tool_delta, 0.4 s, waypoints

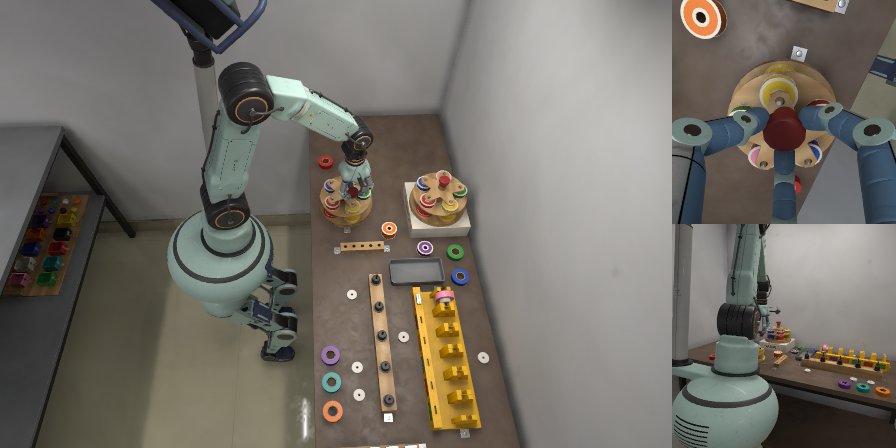R 56 1111 841, 0 100 -1, -97 0 23, 27, tips 0 -21 146, 19 10 146, -18 11 146. Base. Camera 1290, 0 84 54, 100 0 0

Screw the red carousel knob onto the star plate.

R466519495500499477485t500514494i483490491m517491491 B500500500
